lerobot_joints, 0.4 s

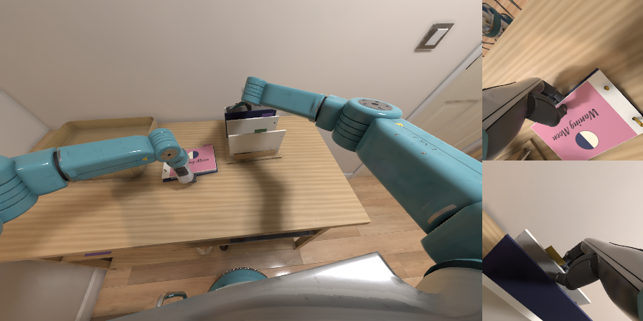R joints 84 19 -84 64 -154 60 -119, 729 -168 149, 28 -19 -94, 95 -5 29, 0, tips 15 39 124, 22 53 125, 5 54 125. L joints 83 28 -99 91 -112 63 73, 548 114 34, 75 -6 -66, 66 13 74, 0, tips 18 -57 115, 22 -70 127, 4 -72 125. Torso joints 299. Base. Head -11 52. Camera 145 -15 547, 61 -12 -79, -20 -98 0
{"right_j1.pos": 84.0, "right_j2.pos": 19.4, "right_j3.pos": -83.9, "right_j4.pos": 63.6, "right_j5.pos": -153.8, "right_j6.pos": 60.4, "right_j7.pos": -118.7, "right_grip.pos": 0, "right_thumb_x.pos": 15.4, "right_thumb_y.pos": 38.9, "right_thumb_z.pos": 123.8, "right_index_x.pos": 22.2, "right_index_y.pos": 53.1, "right_index_z.pos": 124.9, "right_middle_x.pos": 4.7, "right_middle_y.pos": 54.3, "right_middle_z.pos": 125.0, "left_j1.pos": 83.3, "left_j2.pos": 27.8, "left_j3.pos": -99.5, "left_j4.pos": 91.0, "left_j5.pos": -112.3, "left_j6.pos": 63.4, "left_j7.pos": 72.6, "left_grip.pos": 0, "left_thumb_x.pos": 18.0, "left_thumb_y.pos": -57.0, "left_thumb_z.pos": 115.2, "left_index_x.pos": 22.3, "left_index_y.pos": -70.2, "left_index_z.pos": 127.1, "left_middle_x.pos": 3.9, "left_middle_y.pos": -71.7, "left_middle_z.pos": 125.4, "t1.pos": 298.8, "forward.pos": 0.0, "left.pos": 0.0, "turn_left.pos": 0.0, "pan.pos": -11.4, "tilt.pos": 51.8}

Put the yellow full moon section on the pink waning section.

{"right_j1.pos": 84.2, "right_j2.pos": 19.3, "right_j3.pos": -83.9, "right_j4.pos": 63.6, "right_j5.pos": -153.8, "right_j6.pos": 60.5, "right_j7.pos": -118.7, "right_grip.pos": 0, "right_thumb_x.pos": 17.3, "right_thumb_y.pos": 58.5, "right_thumb_z.pos": 116.0, "right_index_x.pos": 20.3, "right_index_y.pos": 40.7, "right_index_z.pos": 119.2, "right_middle_x.pos": 4.9, "right_middle_y.pos": 47.2, "right_middle_z.pos": 122.0, "left_j1.pos": 83.2, "left_j2.pos": 27.7, "left_j3.pos": -99.4, "left_j4.pos": 90.7, "left_j5.pos": -111.8, "left_j6.pos": 63.4, "left_j7.pos": 72.1, "left_grip.pos": 0, "left_thumb_x.pos": 19.2, "left_thumb_y.pos": -65.4, "left_thumb_z.pos": 110.2, "left_index_x.pos": 21.5, "left_index_y.pos": -61.1, "left_index_z.pos": 125.4, "left_middle_x.pos": 4.0, "left_middle_y.pos": -66.3, "left_middle_z.pos": 123.7, "t1.pos": 298.9, "forward.pos": 0.0, "left.pos": 0.0, "turn_left.pos": 0.0, "pan.pos": -11.4, "tilt.pos": 51.8}
